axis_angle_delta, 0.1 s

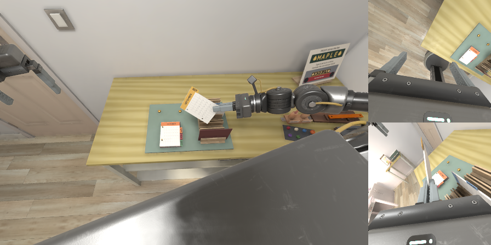R 400 -262 1013, 44 82 -36, 73 -56 -38, 3. L 525 277 1161, 0 0 -100, 0 -100 0, 110. Base. Head -20 57. Camera 115 -24 1454, 51 -19 -84, -34 -94 0

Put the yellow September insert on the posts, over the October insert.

right position: -0.5 2.4 -0.1; rotation: 0.67 0.27 -0.69 10.2; gripper: 0.0
left position: 0.0 0.0 0.0
